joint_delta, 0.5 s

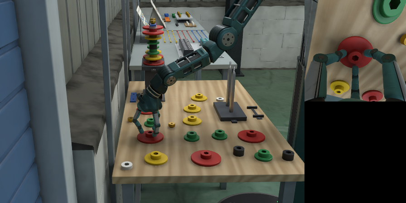R joints -30 28 39 -21 -30 -149, 510 226 35, 0 0 -100, -97 -23 0, 51, tips 0 -34 152, 29 17 152, -29 17 152. Torso joints 812. Base. Camera 167 1511 650, 23 -91 -35, -97 -25 -1

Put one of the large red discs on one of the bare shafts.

R500509471486519517501t500499500i500501500m500501500 B500500500
